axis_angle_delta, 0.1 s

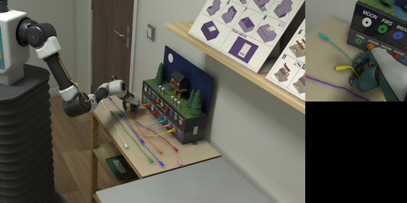R 427 -441 21, 23 23 -95, 71 -71 0, 22, tips 15 28 124, 23 66 125, 6 65 125, -10 41 65, -21 39 59. Base. Camera -1310 -1098 1067, 84 25 -47, 33 -94 8

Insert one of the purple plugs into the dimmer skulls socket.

position: 0.0 0.0 2.8; gripper: 2.2; thumb: 0.0 0.0 0.0; middle: 0.0 0.0 0.0; ring: 0.0 0.0 0.0; little: 0.1 0.0 0.0
base: 0.0 0.0 0.0
